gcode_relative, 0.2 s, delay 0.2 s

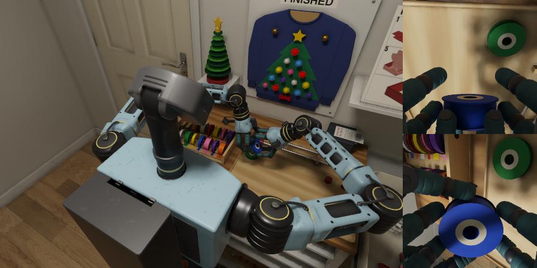R 469 -80 126, -2 71 -71, 2 -71 -71, 46, tips 19 -30 131, 19 32 131, -19 31 131, -19 -30 130. L 468 -53 121, 1 -32 -95, 100 3 0, 43, tips 19 31 131, 19 -29 131, -19 -35 131, -19 36 131. Base. Camera -216 -259 802, 63 40 -66, 51 -86 -4

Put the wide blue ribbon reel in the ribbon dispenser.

T1 G91 G1 X0.0 Y0.0 Z0.0 A0.0 B0.0 C0.0 S62.1
T1 M100 (thumb) 0.0 1.6 0.0
T1 M100 (index) 0.0 -0.2 0.0
T1 M100 (middle) 0.0 0.5 0.1
T2 G91 G1 X0.2 Y-0.7 Z-0.5 A0.0 B0.0 C0.0 S47.8
T2 M100 (middle) 0.0 1.8 0.3
T2 M100 (ring) 0.0 -2.0 0.2
